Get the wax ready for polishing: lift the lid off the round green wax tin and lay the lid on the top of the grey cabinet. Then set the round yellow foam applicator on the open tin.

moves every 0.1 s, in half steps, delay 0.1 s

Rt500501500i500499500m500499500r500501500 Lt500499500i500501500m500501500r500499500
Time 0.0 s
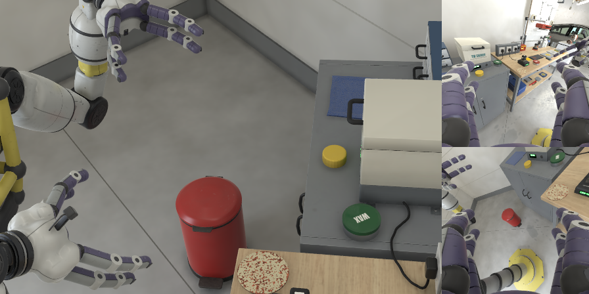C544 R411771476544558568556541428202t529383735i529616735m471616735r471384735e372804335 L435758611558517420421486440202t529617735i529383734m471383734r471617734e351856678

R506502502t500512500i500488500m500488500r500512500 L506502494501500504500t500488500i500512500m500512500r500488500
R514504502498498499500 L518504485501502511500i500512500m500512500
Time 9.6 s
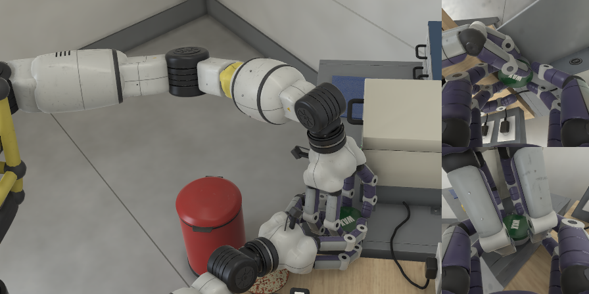C544 R543825513578527556558500419071t529452735i529548735m471553735r471448735e392829390 L546825515517598486564500577074t530550734i529451734m471457732r471544733e452775609

R500504500m500468492r500532493 L500484500m500512498r500487497
Rm500467492 L500480500
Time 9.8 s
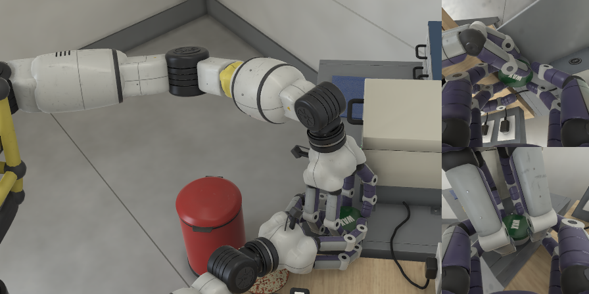C544 R543825513578527556558501419071t529452735i529548735m471552735r471448735e392829390 L546825516517597486564500577074t530550734i529451734m471457732r471543733e452775609

Rm500467492r500533492 L500486500t500487497i500521495m500511498r500489498
R500502500 L500494500i500518496
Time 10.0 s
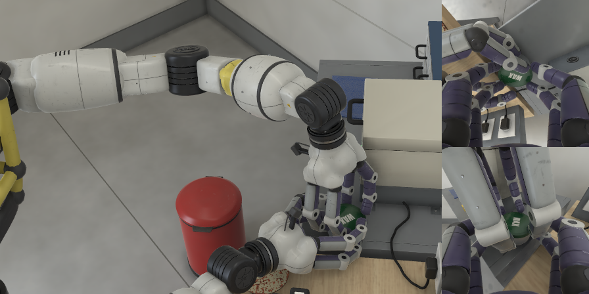C544 R543825513578527556558500419071t529452735i529548735m471552735r471448735e392829390 L545822515517598486564500577070t530548733i529452733m471457733r471543733e452773609

Rm500466491r500534492 Lt500490498i500516497m500511498r500489498
Rm500465491r500535492 Li500514497m500509497r500490497
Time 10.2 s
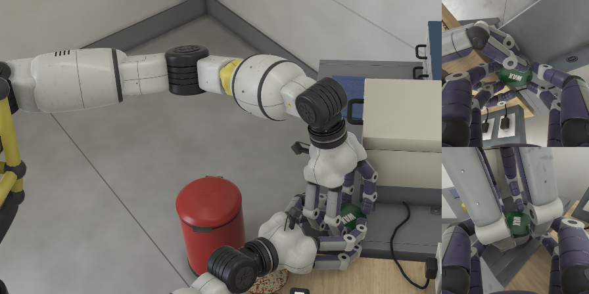C544 R543825513578527556558500419071t529452735i529548735m471552735r471448735e392829390 L545822516516598486564500577069t530548733i529453733m471457733r471544733e453773608

Lt499491499i500514498m500508498r500491498
Rt500491500i500509500m500473493r500527493 Lt499492499i500512498m500507498r500492498
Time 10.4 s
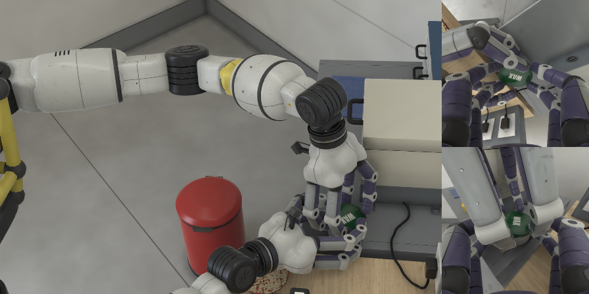C544 R543825513578527556558500419071t529452735i529548735m471552735r471448735e392829390 L545822515516598486564500577069t530548733i529453733m471457733r471544733e453773608

Rt500479500i500521500m500487496r500513496 Lm500506498r500493498
Rt500480500i500520500m500490496r500509497 Lt500493498i500511498r500494498
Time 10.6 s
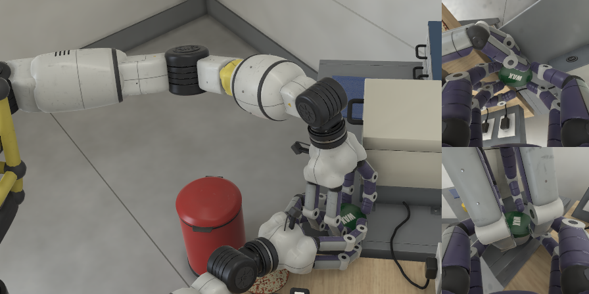C544 R543825513578527556558500419080t529447735i529552735m471552735r471448735e392829390 L545822516516598487564500577070t530548734i529453733m471457733r471544733e453773608

Rm500493497r500506497 Lm500504499r500495499
Rm500496498r500503498 Li500510498
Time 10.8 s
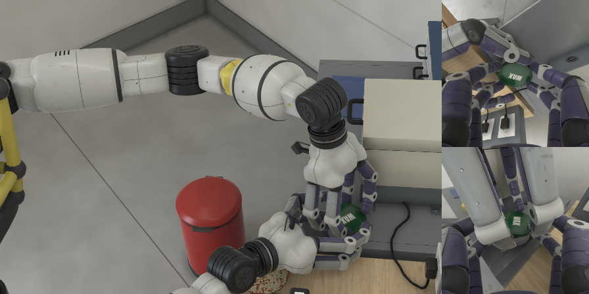C544 R543825513578527556558500419109t529432735i529567735m471553733r471447734e392829390 L545822516516598487564500577070t530548734i529453733m471457733r471544733e453772608

Rm500500499r500501499 Li500511498m500505499r500494499
Rm500503500r500498500 Lt499492499i500512498m500506499r500493499
Rm500506501r500495501
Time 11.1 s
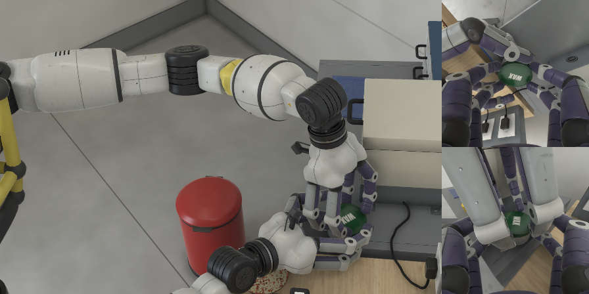C544 R543825513578527556558500419113t529430735i529569735m471554733r471446733e392830390 L545822515516598487564500577070t530548733i529453733m471457733r471544733e453773608

Rm500508501r500492501
Rm500512501r500489501 Li500511498r500494498
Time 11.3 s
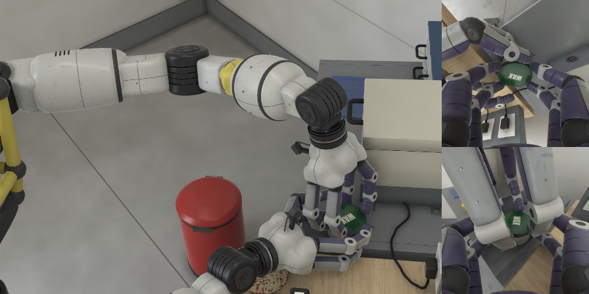C544 R543825513578527556558500419113t529430735i529569735m471557733r471443734e392830390 L545822515516598487564500577070t529548734i529453733m471457733r471544734e453773608

Rm500511501r500489501 L500500500t500493499m500504499r500495499
Rm500508501r500492501 Lt500494499i500509499m500503499r500496499
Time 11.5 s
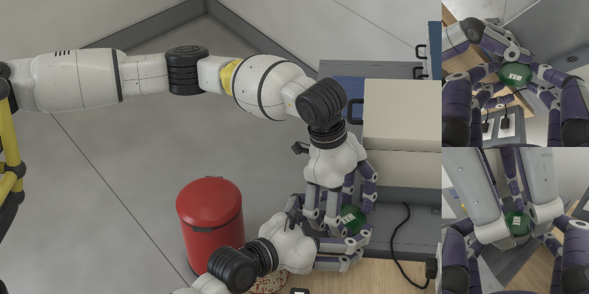C544 R543825513578527556558500419113t529430735i529569735m471564734r471437734e392830390 L545822515516598487564500577070t529548734i529453733m471457733r471544733e453773608

Rr500495500
Rm500502500 Lt500495499i500508499m500502499r500497499
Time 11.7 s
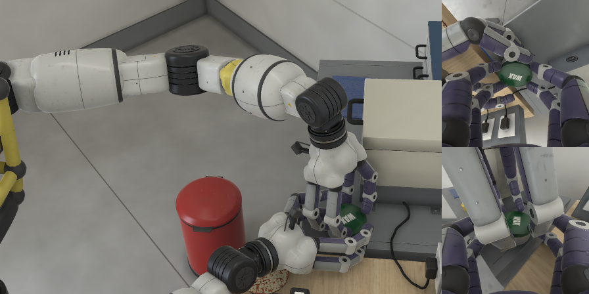C544 R543825513578527556558500419113t529430735i529569735m471569735r471431735e392830390 L545822516516598487564500577070t530548734i529453734m471457733r471544733e453772608

R499500497
R490496493 Lr500498499
R478490484 Lr500497499
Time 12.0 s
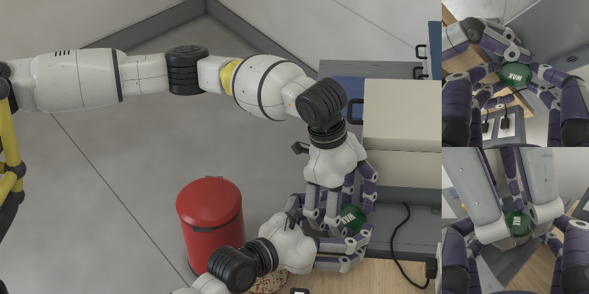C544 R543825513578527556558500419113t529430735i529569735m471569735r471430734e392830390 L545822516516598487564500577070t530549734i529452734m471456733r471544733e453773608

R459482470
R441472460 Lt499494498i500509498m500503499r500496499
